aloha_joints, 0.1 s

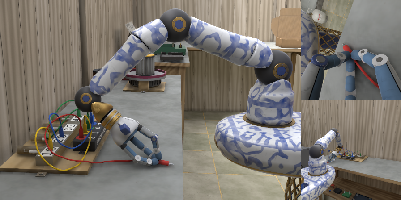R joints -12 61 10 74 15 92 24, 409 203 19, -77 14 -62, 61 -11 -78, 3, tips 0 -9 145, 8 4 145, -10 4 145. Torso joints 534. Base. Camera 353 1152 441, 7 -96 -26, -100 -8 0
[-0.201, 1.070, 0.166, 1.285, 0.259, 1.603, 0.425, 0.02, 0.000, -0.009, 0.145, 0.008, 0.004, 0.145, -0.010, 0.004, 0.145, 0.534, 0.000, 0.000, 0.000]

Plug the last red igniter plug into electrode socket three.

[-0.201, 1.071, 0.166, 1.287, 0.259, 1.600, 0.423, 0.12, 0.000, -0.019, 0.147, 0.015, 0.009, 0.146, -0.016, 0.009, 0.146, 0.534, 0.000, 0.000, 0.000]
